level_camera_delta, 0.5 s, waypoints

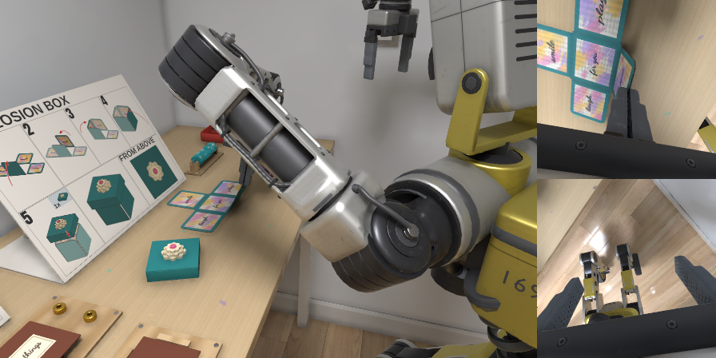R 256 170 873, 0 100 0, 78 0 62, 110. L -52 383 772, -19 98 6, 94 20 -28, 2. Base. Camera 462, 0 45 90, 100 0 0

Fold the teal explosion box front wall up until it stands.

R500500500500500500500 L449510517482501441503 B499500500
